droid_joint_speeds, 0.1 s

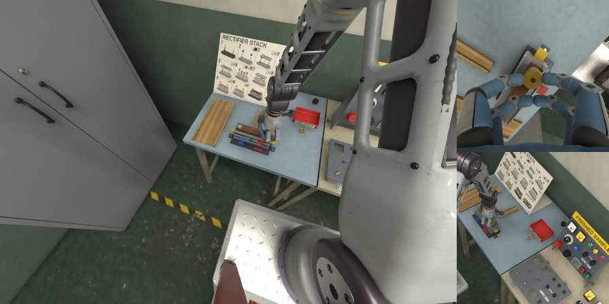R joints -23 42 120 0 18 171, 626 178 919, 0 0 -100, -85 -53 0, 23, tips 18 -19 130, 18 20 131, -18 7 126, -18 -7 126. Torso joints 548. Camera 187 210 1502, 46 15 -88, 31 -95 0

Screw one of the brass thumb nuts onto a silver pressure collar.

[0.00, 0.00, 0.00, 0.00, 0.00, 0.00, 0.81, 0.000, -0.050, 0.019, 0.000, 0.076, 0.041, 0.000, 0.000, 0.000, 0.000, 0.000, 0.000, 0.000]
